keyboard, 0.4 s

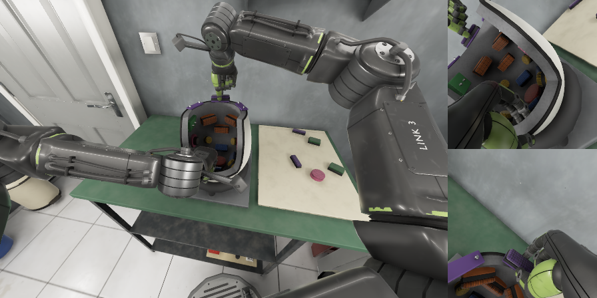R -13 225 505, 0 100 -3, 8 3 100, 0, tips 16 47 119, 14 77 124, 7 45 63, -10 43 56, -22 42 51. L -49 374 293, -8 98 21, -22 19 -96, 19, tips 14 -23 124, 24 -57 125, 7 -58 125, -10 -43 56, -22 -42 51. Base. Camera 501, 0 68 73, 100 0 0

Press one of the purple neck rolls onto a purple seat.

R> d2 w11 thumb -2 -17 8 index -2 27 7 middle 0 -1 5 ring 0 -2 5 little -1 -1 4 L> r1 z3 thumb -9 57 30 index 5 -27 13 middle 2 -28 15
